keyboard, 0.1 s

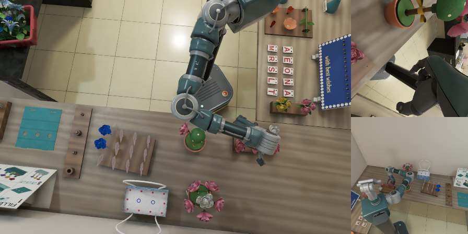R 311 1011 203, 41 75 52, -91 38 17, 47, tips 15 4 124, 15 89 125, 6 43 74, -10 40 66, -22 39 59. Base. Camera 1238, 0 97 22, 100 0 0

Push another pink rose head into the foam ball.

> d3 f13 s2 k2 q1 j4
